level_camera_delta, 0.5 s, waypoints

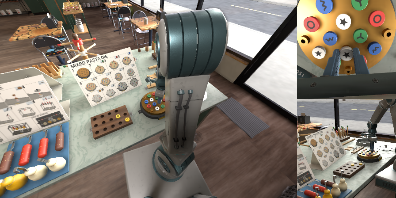R 75 548 442, 0 100 0, 33 0 95, 24. Camera 628, 0 77 64, 100 0 0

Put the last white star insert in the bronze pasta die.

R500514499500500500485
